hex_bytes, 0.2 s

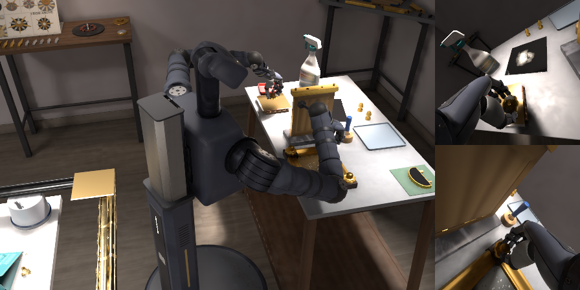R 424 1083 1444, 0 100 1, 80 -1 60, 17, tips 14 31 124, 22 63 125, 4 62 125, -12 58 121, -27 60 110. L 229 1036 1742, 0 100 0, -83 0 -56, 40, tips 15 -20 124, 21 -74 125, 4 -75 125, -12 -69 122, -28 -71 109. Base. Camera 1887, -1 60 80, 100 2 0

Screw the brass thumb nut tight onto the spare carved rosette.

8107FF7FE800800800FB77F67B181B80982B80F800800800800800800800800800800800800800800800BE6800800800800800800800800800800800800800800800800800800
